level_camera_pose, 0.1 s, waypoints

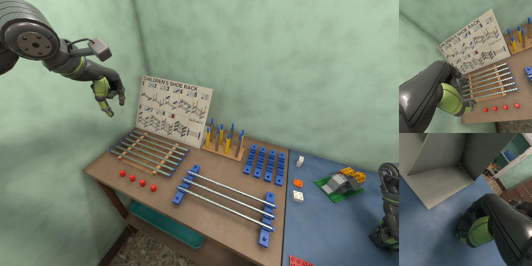R 589 585 172, 0 100 -1, 3 -1 -100, 15, tips 16 26 124, 16 68 125, 6 44 73, -10 41 65, -22 39 58. L -234 236 393, 0 100 0, -17 0 -99, 25, tips 15 -19 125, 15 -75 125, 6 -44 74, -10 -40 67, -21 -39 59. Base. Camera 600, 0 65 76, 100 0 0
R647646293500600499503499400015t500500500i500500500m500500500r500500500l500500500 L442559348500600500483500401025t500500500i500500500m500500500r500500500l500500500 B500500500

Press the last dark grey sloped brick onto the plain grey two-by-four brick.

R647643293500600499503499400001t502522492i503477491m500500496r500500496l501501497 L441559348499600500483500401025t500501499i501500500
